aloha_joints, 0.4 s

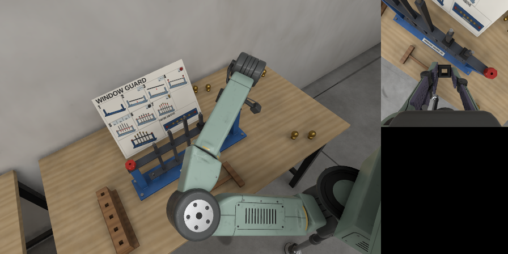R joints -49 108 61 123 73 104 85, 606 -89 262, 25 7 -97, 28 -96 1, 28. Torso joints 596. Base. Camera 350 318 874, 43 -42 -80, -78 -62 -9
[-0.862, 1.891, 1.062, 2.149, 1.278, 1.811, 1.481, 0.24, 0.596, 0.000, 0.000, 0.000]

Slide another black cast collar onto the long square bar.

[-0.928, 1.884, 1.004, 1.901, 1.285, 1.826, 2.146, 0.00, 0.597, 0.000, 0.000, 0.000]
